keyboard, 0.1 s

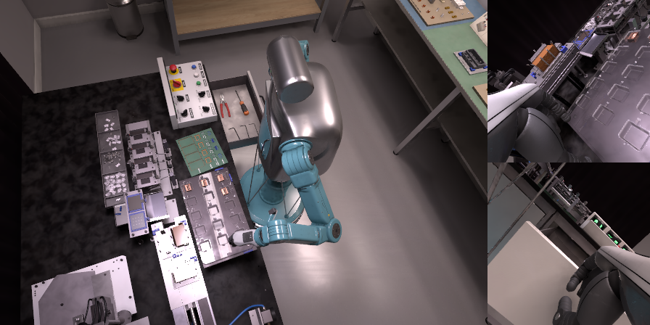R 276 1555 1088, -41 90 -12, -87 -43 -25, 3, tips 18 34 107, 18 60 108, 7 43 74. L 68 1222 272, 0 100 0, 100 0 7, 39, tips 15 -10 124, 15 -84 125, 6 -44 74. Base. Camera 1634, 5 89 44, 100 -6 0

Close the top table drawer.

R> f8 x1
